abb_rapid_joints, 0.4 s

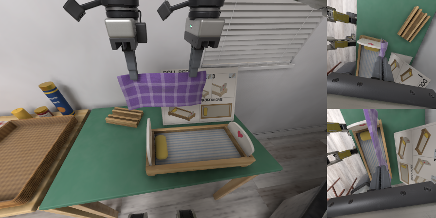R joints 120 29 -91 89 -64 103 -29, 428 -108 355, 0 1 -100, 100 3 0, 2. L joints 125 21 -98 85 122 -98 -23, 422 60 355, -1 0 -100, 100 4 -1, 2. Torso joints 321. Base. Camera 124 -5 482, 75 -4 -66, -6 -100 0
T_ROB_R: MoveAbsJ [119.7,29.0,-91.1,89.0,-63.7,103.0,-29.0], vmax, fine, tool0;
T_ROB_R: g_MoveTo 2.2;
T_ROB_L: MoveAbsJ [124.7,20.8,-97.6,85.5,122.2,-97.9,-23.3], vmax, fine, tool0;
T_ROB_L: g_MoveTo 2.2;
Set_torso [320.9];
Set_base [0.0,0.0,0.0];

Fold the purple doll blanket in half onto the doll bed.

T_ROB_R: MoveAbsJ [117.1,41.6,-93.8,91.3,-69.2,103.5,-40.4], vmax, fine, tool0;
T_ROB_R: g_MoveTo 0.3;
T_ROB_L: MoveAbsJ [120.0,4.4,-98.1,71.0,120.2,-94.7,-22.2], vmax, fine, tool0;
T_ROB_L: g_MoveTo 2.5;
